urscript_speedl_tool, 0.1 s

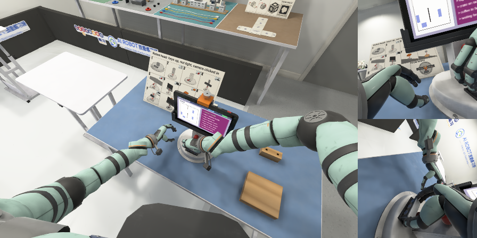R 58 677 350, 11 97 21, -88 0 48, 50, tips 12 9 105, 17 71 105, 3 72 105. L -30 689 437, 68 71 21, -16 41 -90, 32, tips 13 -17 104, 17 -62 105, 3 -61 105. Base. Camera 731, 0 79 62, 100 1 0

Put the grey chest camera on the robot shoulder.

speedl(in_tool([0.000, 0.000, 0.000, 0.00, 0.00, 0.00]), a=5) # right
rq_move(143) # right
set_thumb([-0.013, -0.084, 0.030]) # right
set_index([0.004, 0.057, 0.011]) # right
set_middle([-0.006, 0.030, 0.010]) # right
speedl(in_tool([0.000, 0.000, 0.000, 0.00, 0.00, 0.00]), a=5) # left
rq_move(152) # left
set_thumb([0.000, 0.000, 0.000]) # left
set_index([0.000, 0.000, 0.000]) # left
set_middle([0.000, 0.000, 0.000]) # left
set_base([0.000, 0.000, 0.00])
